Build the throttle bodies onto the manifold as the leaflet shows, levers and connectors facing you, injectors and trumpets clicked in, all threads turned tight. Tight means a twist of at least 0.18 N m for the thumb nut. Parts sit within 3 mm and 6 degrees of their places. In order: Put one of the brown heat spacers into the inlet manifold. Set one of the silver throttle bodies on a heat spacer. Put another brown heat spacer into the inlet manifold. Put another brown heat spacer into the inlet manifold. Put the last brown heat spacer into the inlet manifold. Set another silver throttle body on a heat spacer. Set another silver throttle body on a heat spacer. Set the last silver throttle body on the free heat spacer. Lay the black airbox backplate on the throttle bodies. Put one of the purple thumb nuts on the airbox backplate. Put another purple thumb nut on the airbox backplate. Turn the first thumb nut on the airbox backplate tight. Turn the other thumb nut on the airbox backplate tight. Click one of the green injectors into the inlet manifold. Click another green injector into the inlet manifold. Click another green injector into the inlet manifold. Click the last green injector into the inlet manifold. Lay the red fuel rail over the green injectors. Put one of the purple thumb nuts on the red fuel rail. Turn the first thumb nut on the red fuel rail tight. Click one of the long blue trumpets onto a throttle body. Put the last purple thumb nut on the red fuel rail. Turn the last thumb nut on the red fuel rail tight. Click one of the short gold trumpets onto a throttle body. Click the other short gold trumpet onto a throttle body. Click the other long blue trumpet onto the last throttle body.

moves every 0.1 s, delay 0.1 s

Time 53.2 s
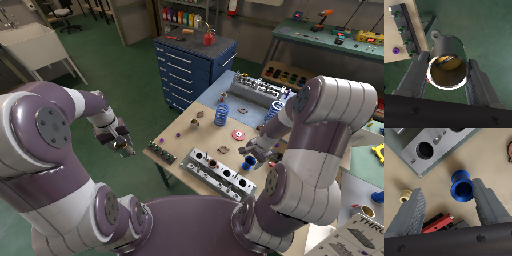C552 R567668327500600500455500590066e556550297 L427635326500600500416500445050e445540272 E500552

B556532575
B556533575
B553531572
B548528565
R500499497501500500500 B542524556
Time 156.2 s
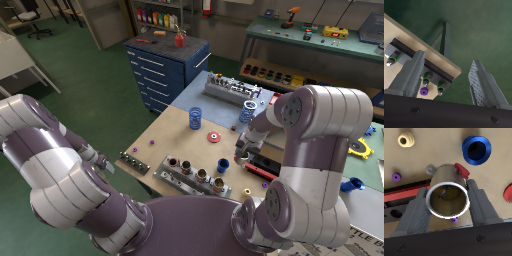C552 R554662330502600500415501552050e548549289 L394676315500600500400500501062e417558291 E500552

R438498509500483502500
R439498508500483502500
R439498508500483502500
R437498508500482502500
R436498509500482502500
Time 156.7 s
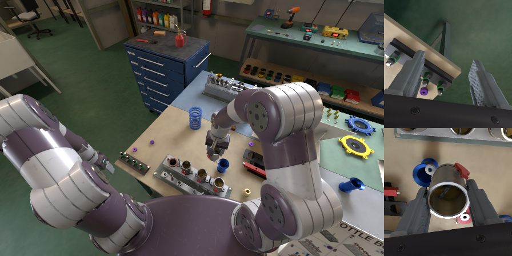C552 R521662335501600500403501523050e534551293 L394676315500600500400500501062e417558291 E500552

R436498509500482501500
R438498508501483501500
R439498508501483502500
R441498507500483502500
R445498507500484501500
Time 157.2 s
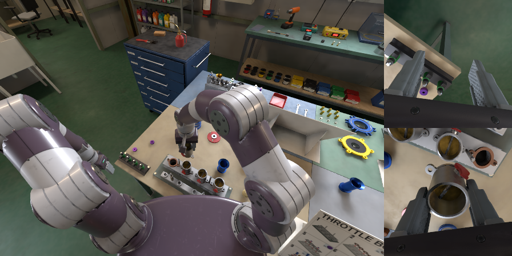C552 R488661339501600500400501492050e518558297 L394677315500600500400500501062e418558291 E500552

R458498505500488501500
R473499503501493502500
R487499501
R497498500500499501500
hold
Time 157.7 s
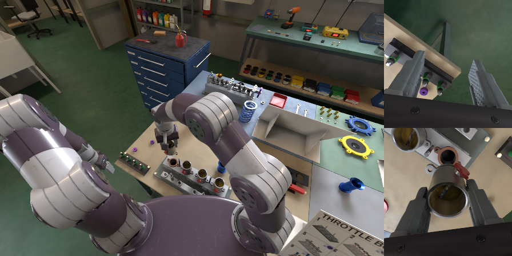C552 R470661341500600500403500474050e508564300 L394677315500600500400500501062e418558291 E500552

hold
hold
hold
R502499498 L502499499
hold
hold
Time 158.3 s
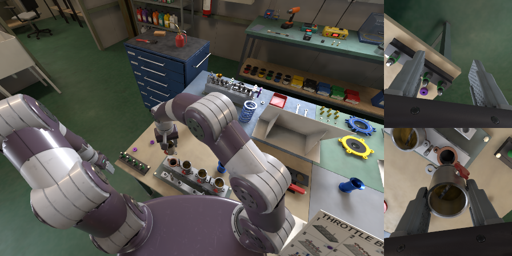C552 R469661341500600500404500474050e508564300 L394677315500600500400500501062e418558291 E500552

hold
R501504499 L501499499
R500512499
R500524498
R499533498
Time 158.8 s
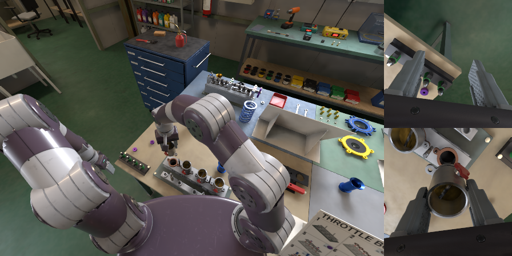C552 R469665341500600500404500474050e507565301 L394677315500600500400500501062e418558291 E500552

R499535499
R499531499
R500522498
R500513498
R501505499
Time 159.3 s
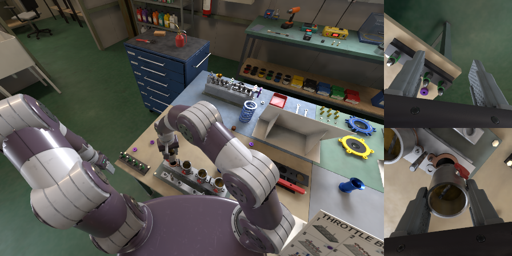C552 R468681341500600500404500474050e502575305 L394677315500600500400500501062e418558291 E500552

R501501499
hold
hold
R503503496501500500500
R504507494501501500500
R504508494
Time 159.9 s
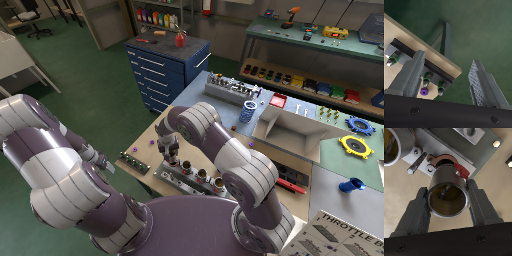C552 R469682341500600500404500474050e502576305 L394677315500600500400500501062e418558291 E500552

R503507496
R502507498
R501507499
R501508499
R501509499
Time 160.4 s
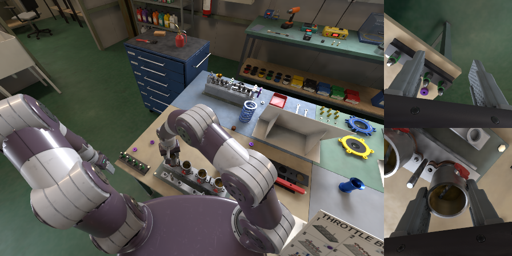C552 R470687340500600501403500475050e501578306 L394677315500600500400500501062e418558291 E500552

R501506499
hold
hold
R501499499500500500512
hold
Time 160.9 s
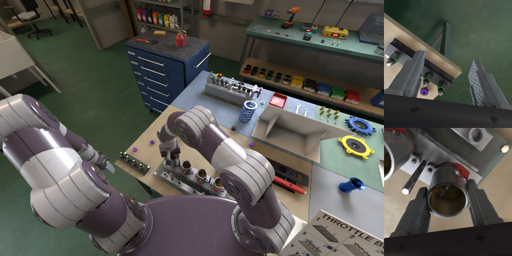C552 R470690340500600501403500474050e500580307 L394677315500600500400500501062e418558291 E500552

hold
hold
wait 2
R500489499
R502477499
R508465499500503500500
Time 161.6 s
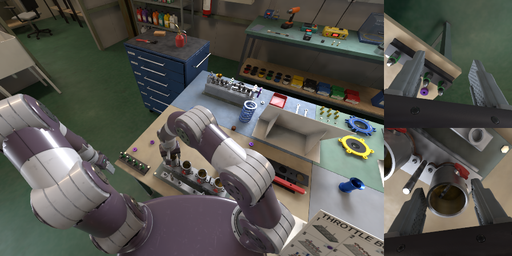C552 R470689340500600500403500474062e501579306 L394677315500600500400500501062e418558291 E500552

R518461499500508500526
R534471499500516500500
R550487499499522499500
R559496499499526499500
R562499499500527500500
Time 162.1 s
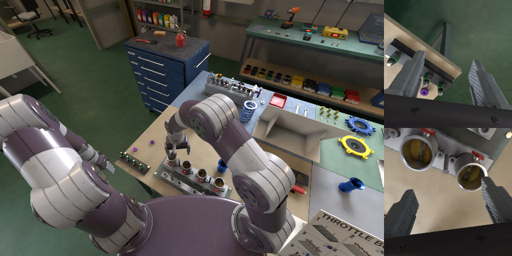C552 R483674340500600501400500495088e511566303 L394677315500600500400500501062e418558291 E500552

R562499499500528500500
R562499499500528499500
R563500498500528499500
R564500499500529499500
R565500499500529499500
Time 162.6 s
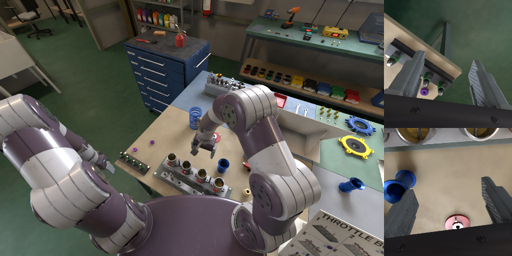C552 R514674340499600501410499543088e529560303 L394677315500600500400500501062e417558291 E500552

R563500499500528499500
R562500498499528498500
R562500499499528498500
R563500499500528499500
R564500499500528499500
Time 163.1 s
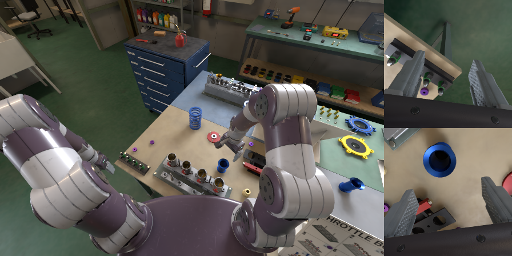C552 R547674340499600500443499582088e546559303 L394677315500600500400500501062e417558291 E500552

R564500498500529499500
R563500499500528498500
R562499499500528498500
R562500499499528499500
R562500499499528499500
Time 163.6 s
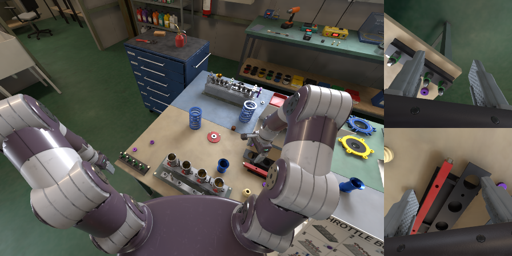C552 R579674340499600501491499600088e564561303 L394677315500600500400500501062e417558291 E500552

R562501499500527498500
R561503499500527498500
R556507499500525499500
R543517499500519499500
R528527499500513499500
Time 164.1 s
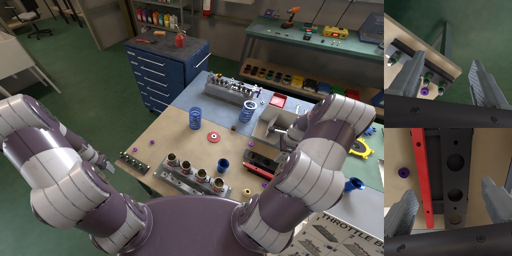C552 R610676340499600500538501592088e581568304 L394676315500600500400500501062e417558291 E500552

R514536499
R505539499
R501532498
R500520498
R500510498
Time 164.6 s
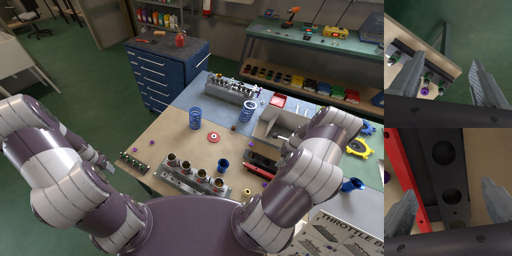C552 R618693340499600500549501587088e589582308 L394676315500600500400500501062e417558291 E500552

hold
hold
L500499499
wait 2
R499499500
hold
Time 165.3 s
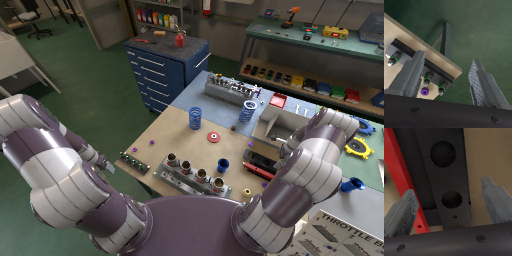C552 R618695340500600500549500587088e590584308 L394676315500600500400500501062e417558291 E500552

hold
hold
R500505498500501499500
R501511497
R503519496
R505525496
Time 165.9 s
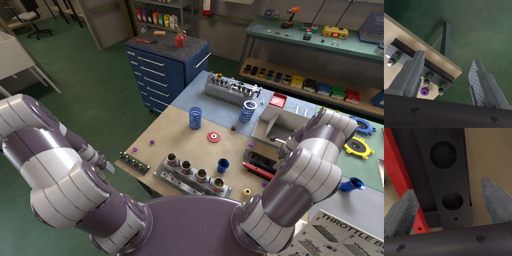C552 R618698340500600500549500587088e590585309 L394676315500600500400500501062e417558291 E500552

R504527495
R502524496
R501520498
R499517499
R499509499
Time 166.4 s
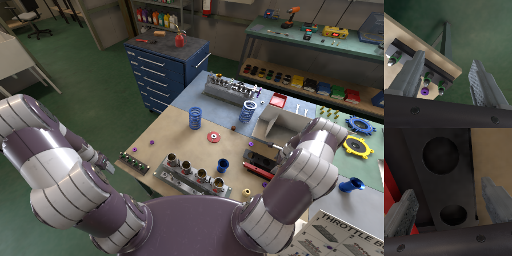C552 R620711339500600500549500587088e593596311 L394676315500600500400500501062e417558291 E500552

hold
R500499499
hold
R500499499500501500460
R500499499500501500460
R500499500500500500460
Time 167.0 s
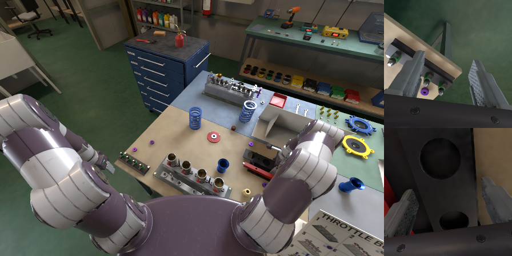C552 R620713339500600500550500587084e594598311 L394676315500600500400500501062e417558291 E500552

R499499499500500500490
R499499499500500500490
R500499499500500500490
hold
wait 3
R499488499
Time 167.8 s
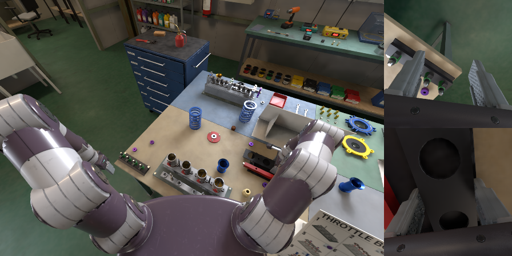C552 R620713339500600500550500587067e594598311 L394676315500600500400500501062e417558291 E500552

R498475498
R498457497
R497443496
R497436497
R497435497
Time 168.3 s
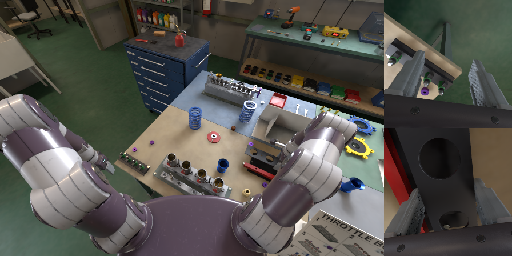C552 R619698338501600500550499587067e590584307 L394676315500600500400500501062e417558291 E500552

R497435496
R497435496
R496436496
R494439496
R485447496
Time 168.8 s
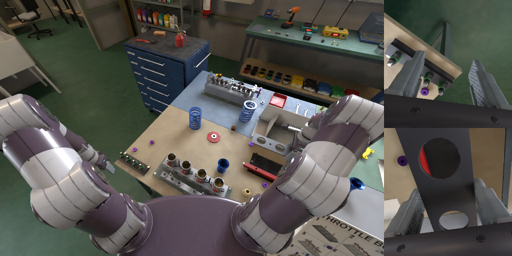C552 R617664336501600500550499587067e581562297 L394676315500600500400500501062e417558291 E500552

R474459495
R459474494
R447485494
R440493493
R437497492
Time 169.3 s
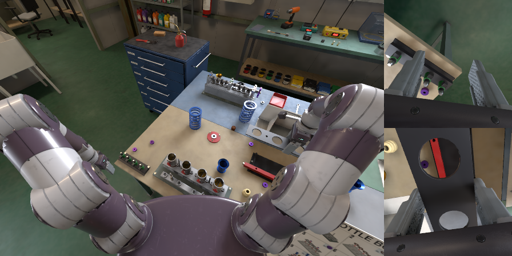C552 R601646334501600500550499586067e566550288 L394676315500600500400500501062e417558291 E500552

R436499492
R437499492
R437498492
R436498493e479491489 Le501500500
R436499493
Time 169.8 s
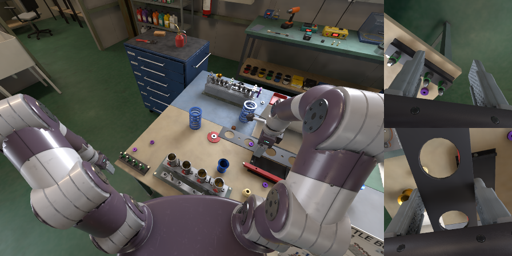C552 R564646330502600500550499586067e549543278 L394676315500600500400500501062e417558291 E500552

R437499493
R438499492
R439499492
R438499493
R437499493
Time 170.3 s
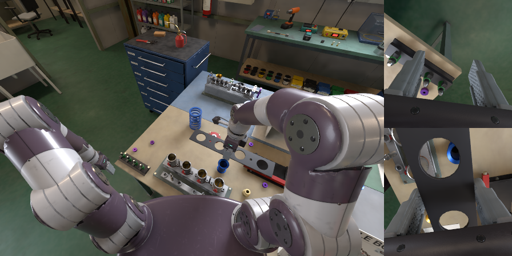C552 R535646327502600500550499586067e542543276 L394677315500600500400500501062e418559291 E500552

R438501493
R442503493
R453512495
R466523496
R482536497
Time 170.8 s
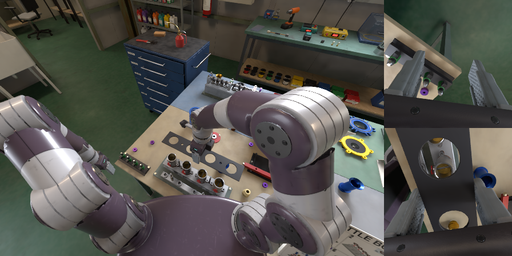C552 R503650323501600500550499587067e529547282 L394677315500600500400500501062e418559291 E500552

R493545498
R499548499
R501545499
R502534499
R502521499
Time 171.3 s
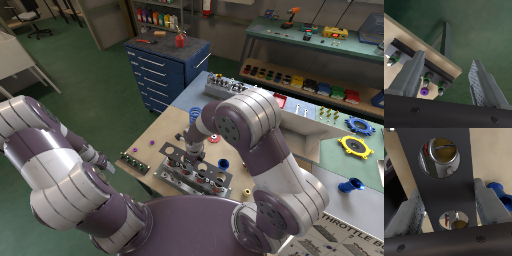C552 R499673323500600499550500587067e520558294 L394677315500600500400500501062e418559291 E500552

R501509499
hold
hold
hold
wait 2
R502499499
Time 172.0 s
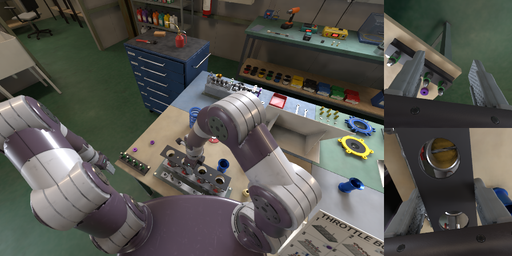C552 R499677323500600500550500587067e519559296 L394677315500600500400500501062e418559291 E500552

hold
hold
hold
R502505499e500507500 Le503503497
R503511499499500500500
R503511498
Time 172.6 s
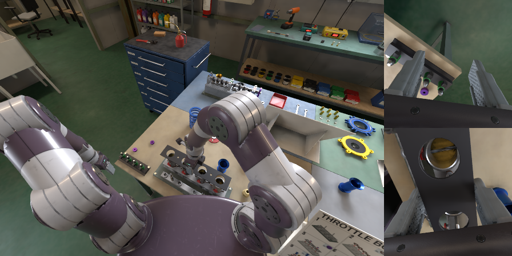C552 R500678323500600500550500587067e519560297 L394676315500600500400500501062e419558290 E500552

R502508499
R501508499
R501508499
R501510499
R501511499
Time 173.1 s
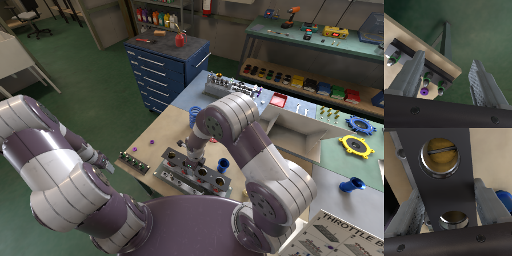C552 R500682323500600499550501587067e517563299 L394676315500600500400500501062e419558290 E500552

R501507499
hold
hold
R502501499499500500513
hold
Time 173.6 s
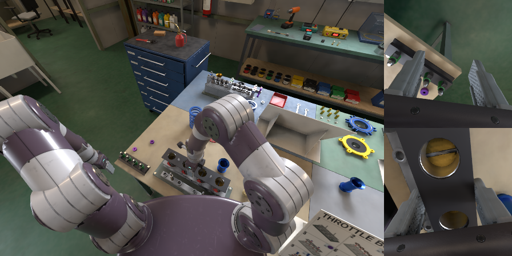C552 R500685323500600500550501587067e516565300 L394676315500600500400500501062e419558290 E500552

hold
hold
hold
hold
R500486499 L503503509500498500488
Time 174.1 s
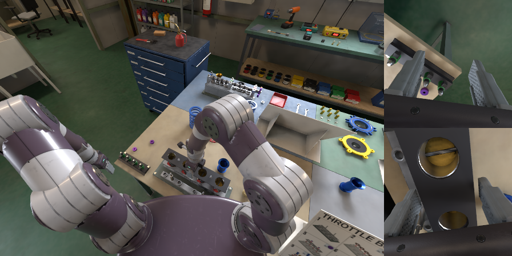C552 R500686323500600499550501587080e516565301 L394676315500600500400500501062e419558290 E500552

R503474499 L506508521500496500500
R515472500500495500500 L510514537500494500500
R530477501500489500500 L513518550500492500500
R544486502500483500500 L514521557500491500500
R554495502500479500500 L514521558501491501500
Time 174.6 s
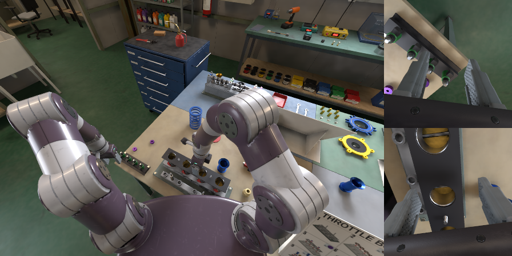C552 R508675323499600499540501592080e523557296 L398682333501600499400500490050e419564301 E500552

R559499502500477500500 L514521558501491501500
R561499501500477499500 L514522556502491500500
R560499500501477499500 L513523548502492500500
R560500501501477499500 L510523537501494500500
R559500501500477499500 L506514521501496500500
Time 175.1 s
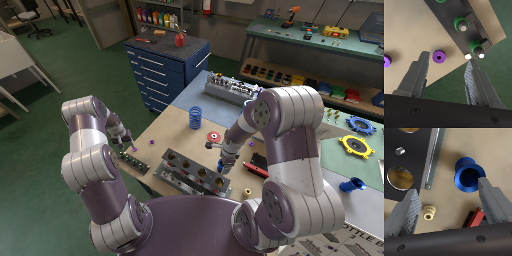C552 R538674325498600500500500600080e540554295 L405695360500600499403500475050e422582319 E500552

R558500501500478499500 L502505507
R556499501501479498500
R551499501501481498500
R537499500500485498500
R524500500500490499500
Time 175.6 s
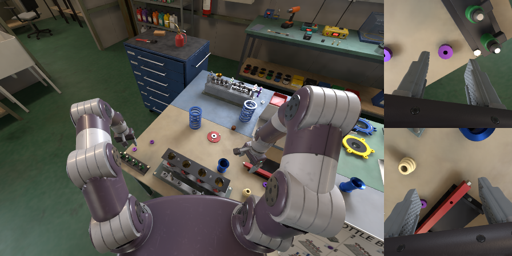C552 R567674326499600500462499592080e557555296 L405697364500600500404500473050e422587323 E500552

R512500500
hold
hold
R501499498500500499500
hold
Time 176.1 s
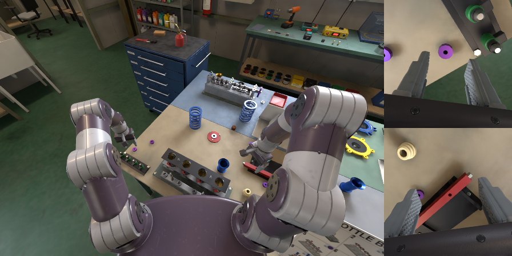C552 R571674326499600500458499591080e559556296 L405697364500600500404500473050e422587323 E500552

hold
L500504501500501500500
L500510502501503500500
L500519504501504500500
L501525505500505500500
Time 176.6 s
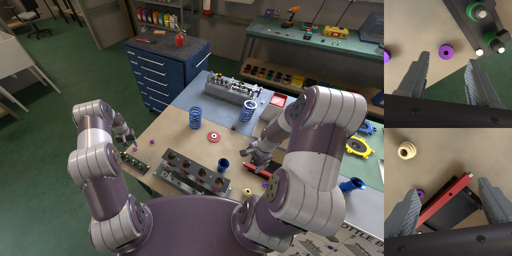C552 R571674326500600500458500591080e559556296 L405700365500600500403500476050e422589323 E500552

L501525504500504500500
L500522502501503501500
L500519501
L501516499
L500509499
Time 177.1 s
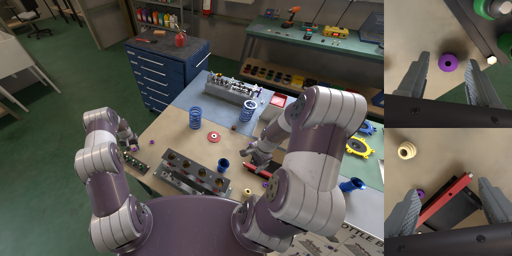C552 R571674326500600500458500591080e559556296 L405714367500600500402500481050e421601327 E500552

L500503499
hold
hold
L500499499500500500460
L500499499500500500460
L500499499500500500460
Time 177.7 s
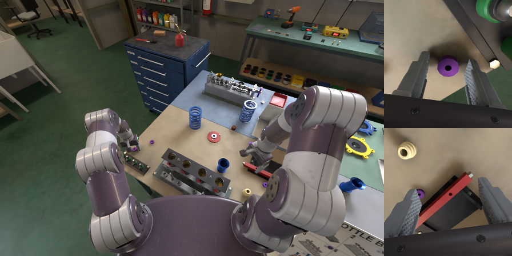C552 R571674326500600500458500591080e559556296 L405715367500600500402500481050e421602327 E500552

L501499499500500500473
hold
hold
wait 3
R504503507500496500470 L500489499
R509506516500491500500 L500477499
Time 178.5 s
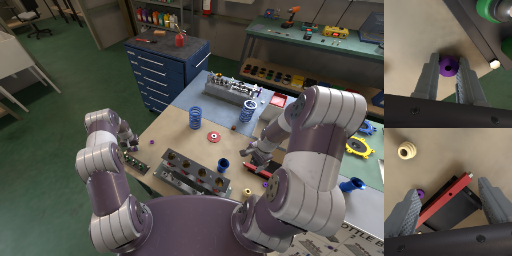C552 R571674326500600500458500591079e559556296 L406715367500600500402500481026e421602327 E500552

R515511527500485500500 L501461498
R520515537500480500500 L503451494
R524518543501476500500 L508451485
R526518545501475500500 L513459473
R526518545501476500500 L519467460499501499500
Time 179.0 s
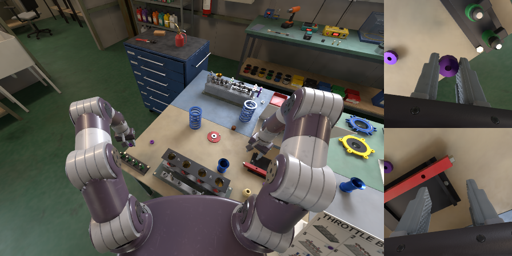C552 R580682344500600499430500572050e565565307 L408694362499600501402499481026e424585321 E500552

R525518546501476500500 L523472452
R525518546502475500500 L525475448499501499500
R525519545502475499500 L525477448498502499500
R521520538501479499500 L524478450
R515520528501485499500 L521480454
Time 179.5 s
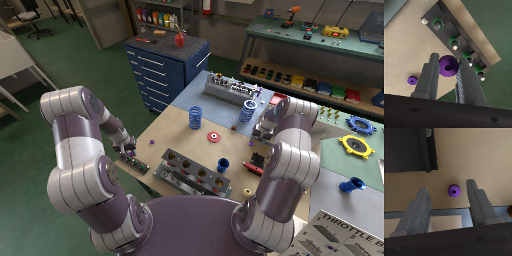C552 R593692368499600499406500535050e572584322 L419680338500600501401500483026e431564306 E500552

R508513515502492499500 L515485465
L509490478
L504495489
L501498496500501500500
R500499500500500500500
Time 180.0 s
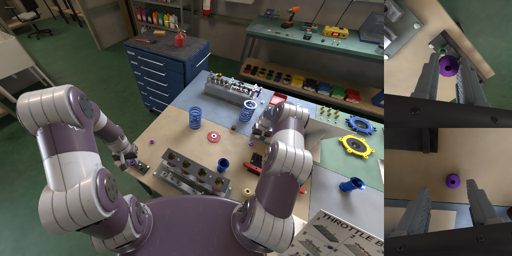C552 R596696374500600500403500525050e574594326 L425674325500600500401500484026e436555295 E500552

hold
hold
hold
hold
R499498499 L499500498
hold
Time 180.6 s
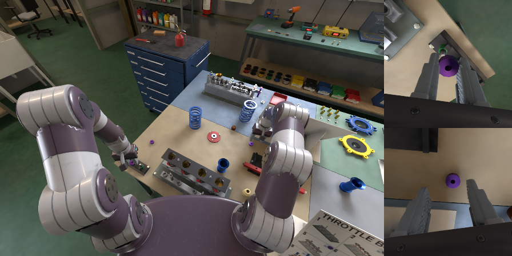C552 R596696374500600500403500525050e574594326 L425674325500600500401500484026e436555295 E500552

hold
R499499499 L499499499
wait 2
R499504501500498500500
R499510503500497500500
R499518506500495500500
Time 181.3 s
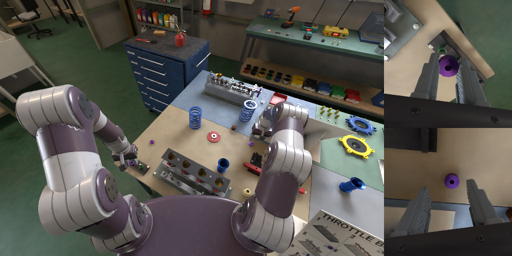C552 R595698375500600500403500523050e574596327 L425674325500600500401500484026e436555295 E500552

R498524507501493500500
R498525505501494500500
R499523503501496500500
R499520501
R499516500
